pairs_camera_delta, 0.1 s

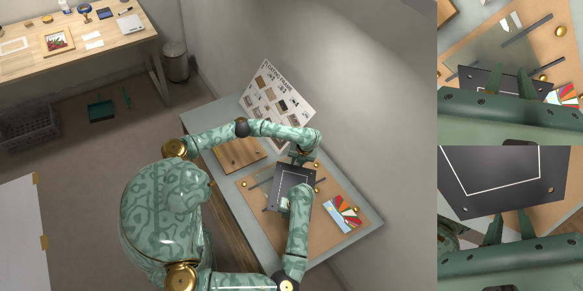R 286 293 1098, 0 57 82, 96 24 -17, 28. L 359 80 1227, 3 52 85, 96 23 -17, 28. Base. Camera 1201, -2 -54 -84

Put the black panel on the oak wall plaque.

R: position x=+0 y=-6 z=+1 rotation rx=+1.4 ry=+0.4 rz=-0.1 | L: position x=-2 y=+9 z=-6 rotation rx=-1.8 ry=-0.1 rz=+0.7 grip=-1 | base forward=+0 left=+0 turn_left=+0.1
